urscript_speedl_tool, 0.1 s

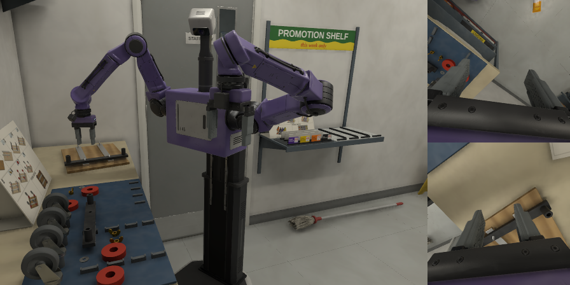R -584 382 1324, 0 100 2, -100 0 -6, 51. L 42 192 731, 0 100 0, 79 0 -61, 94. Base. Camera 550, 0 27 96, 100 -2 0

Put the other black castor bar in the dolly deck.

speedl(in_tool([0.162, 0.026, 0.001, -0.02, -0.02, -1.16]), a=5) # right
rq_move(117) # right
speedl(in_tool([0.000, 0.000, 0.000, 0.00, 0.00, 0.00]), a=5) # left
rq_move(0) # left
set_base([0.000, 0.000, 0.00])
